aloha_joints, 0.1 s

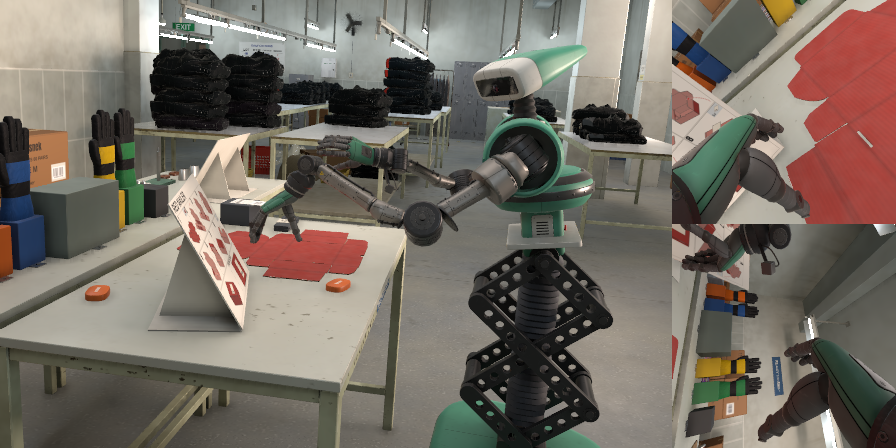R joints 51 37 -49 116 -14 -35 9, 623 -44 1057, 97 -9 -24, 20 83 52, 96, tips 15 -12 123, 21 106 124, 4 106 125, -13 107 122, -28 104 102. L joints 56 23 -19 75 23 -84 16, 667 274 877, -9 -1 -100, -99 -11 9, 96, tips 15 12 123, 21 -106 124, 4 -106 125, -13 -107 122, -28 -104 102. Torso joints 217. Base. Camera 72 1936 1305, 25 -95 -21, -96 -26 5
[0.975, 0.399, -0.326, 1.303, 0.401, -1.466, 0.282, 1.00, 0.015, 0.012, 0.123, 0.021, -0.106, 0.124, 0.004, -0.106, 0.125, -0.013, -0.107, 0.122, -0.028, -0.104, 0.102, 0.896, 0.644, -0.863, 2.020, -0.251, -0.617, 0.158, 1.00, 0.015, -0.012, 0.123, 0.021, 0.106, 0.124, 0.004, 0.106, 0.125, -0.013, 0.107, 0.122, -0.028, 0.104, 0.102, 0.217, 0.000, 0.000, 0.000]

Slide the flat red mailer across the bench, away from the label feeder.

[0.976, 0.400, -0.326, 1.305, 0.401, -1.469, 0.282, 1.00, 0.015, 0.012, 0.123, 0.021, -0.106, 0.124, 0.004, -0.106, 0.125, -0.013, -0.107, 0.122, -0.028, -0.104, 0.102, 0.866, 0.610, -0.738, 2.011, -0.015, -0.906, 0.252, 1.00, 0.015, -0.012, 0.123, 0.021, 0.106, 0.124, 0.004, 0.106, 0.125, -0.013, 0.107, 0.122, -0.028, 0.104, 0.102, 0.216, 0.000, 0.000, 0.000]
